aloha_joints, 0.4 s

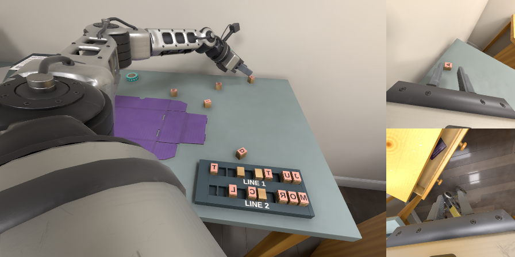R joints 93 98 -79 133 -81 100 -101, 270 -370 113, 0 0 -100, -68 -74 0, 34. L joints 74 69 -85 68 -55 32 -45, 614 457 62, 77 -30 -57, -36 -93 0, 34. Torso joints 311. Base. Head 54 46. Camera 87 66 385, 41 57 -72, 81 -58 0
[1.300, 1.204, -1.475, 1.186, -0.963, 0.551, -0.787, 0.31, 1.621, 1.703, -1.383, 2.317, -1.413, 1.751, -1.769, 0.31, 0.311, 0.000, 0.000, 0.000, 0.947, 0.799]

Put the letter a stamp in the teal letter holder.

[1.240, 1.183, -1.465, 1.162, -0.935, 0.490, -0.814, 0.31, 1.621, 1.703, -1.384, 2.317, -1.413, 1.751, -1.769, 0.31, 0.311, 0.000, 0.000, 0.000, 0.946, 0.799]
